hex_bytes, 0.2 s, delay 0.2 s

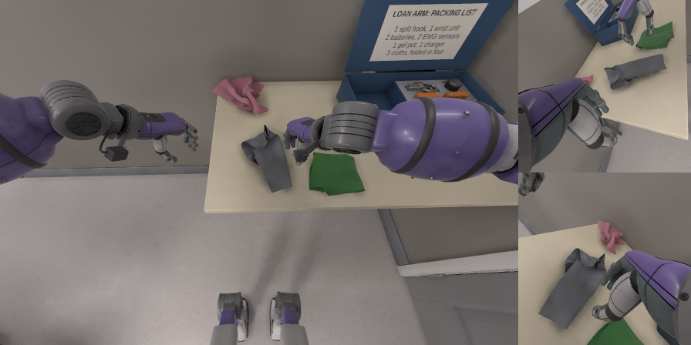R 94 426 306, 0 100 1, -34 -1 94, 40, tips 15 19 125, 21 74 126, 4 74 125, -12 74 122. L -196 407 296, 0 100 0, -70 0 -71, 41, tips 15 -19 124, 21 -75 126, 4 -75 125, -12 -75 122. Base. Head 0 60. Camera 1290, 0 87 50, 100 0 0

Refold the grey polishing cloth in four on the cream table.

8477F28197DD7F78429C17FE8327F38007EC7F68008008008007F1800800800800800800800936800800800800800800800800800800800800800800800800800
